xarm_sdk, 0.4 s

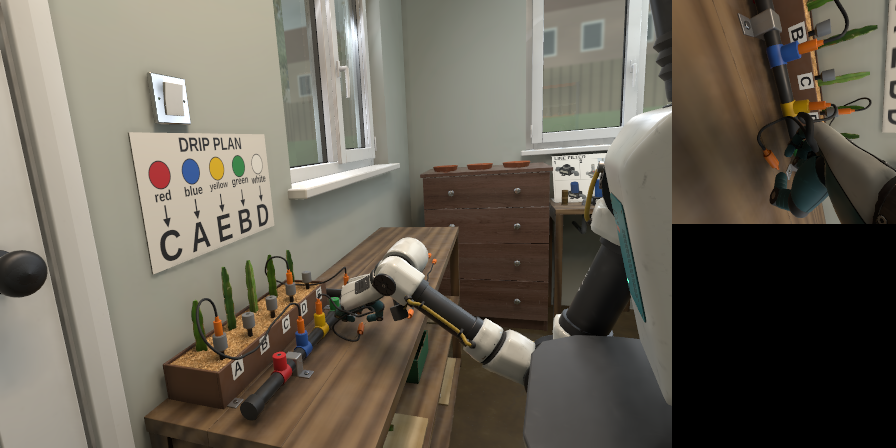R 559 -324 22, 21 -54 -82, 93 36 0, 14, tips 17 27 106, 17 67 108, 6 44 75, -10 40 66, -21 39 59. Base. Camera 176 447 409, 48 -86 -18, -88 -47 -8
arm.set_servo_cartesian([558.6, -324.3, 21.8, -179.9, 35.1, 111.1])
arm.set_gripper_position(120)
arm.move_thumb(17.2, 27.1, 106.4)
arm.move_index(17.4, 67.4, 108.2)
arm.move_middle(6.4, 43.8, 74.6)
arm.move_ring(-9.9, 40.0, 65.9)
arm.move_little(-21.4, 39.3, 59.3)
base.move(0.0, 0.0, 0.0)

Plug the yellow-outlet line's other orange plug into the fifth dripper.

arm.set_servo_cartesian([558.0, -318.8, 22.0, -179.9, 35.1, 111.2])
arm.set_gripper_position(117)
arm.move_thumb(17.3, 27.0, 106.4)
arm.move_index(17.1, 67.0, 107.5)
arm.move_middle(5.8, 44.1, 74.6)
arm.move_ring(-9.9, 40.0, 66.2)
arm.move_little(-21.2, 39.3, 59.3)
base.move(0.0, -0.1, 0.0)
